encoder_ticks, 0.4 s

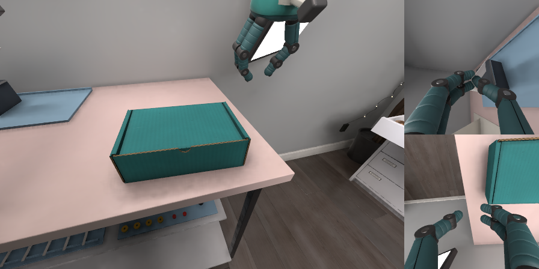R joints 74 43 -51 97 66 -96 -39, 525 -115 958, 24 3 -97, -20 98 -2, 32, tips 0 -25 145, 12 24 147, -12 24 147. L joints 36 19 14 96 -36 -73 55, 586 526 998, 57 76 -32, 1 -39 -92, 0, tips 0 8 145, 12 -2 145, -12 -1 145. Torso joints 481. Base. Head 0 38. Camera 194 0 1049, 79 0 -62, 0 -100 0
2894,2533,1473,3152,2796,951,1600,32,0,-25,145,12,24,147,-12,24,147,2458,2265,2207,3140,1640,1220,2678,0,0,8,145,12,-2,145,-12,-1,145,481,0,0,2048,2048,2481

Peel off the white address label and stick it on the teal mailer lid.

2894,2534,1474,3154,2796,950,1600,32,0,-25,145,12,24,147,-12,24,147,2378,2215,2149,3342,1731,1178,2593,0,0,-2,140,12,5,142,-12,7,141,481,0,0,2048,2049,2481
